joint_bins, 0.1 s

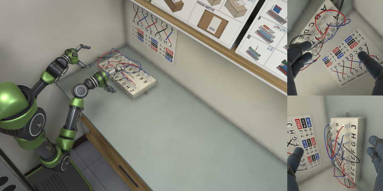R joints -32 0 122 125 41 43, 601 -39 196, 82 -1 -57, -57 0 -82, 122, tips 0 -70 146, 12 69 146, -12 69 147. L joints -6 -10 131 131 38 75, 590 225 197, 88 -5 -47, 40 63 66, 86, tips 0 52 145, 12 -51 147, -12 -51 146. Torso joints 544. Base. Camera 59 -884 1218, 43 49 -76, 76 -66 0

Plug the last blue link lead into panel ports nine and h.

128 128 128 128 128 128 247 128 128 128 128 128 128 128 128 128 128 128 128 128 128 128 174 128 128 128 128 128 128 128 128 128 128 128 128 128
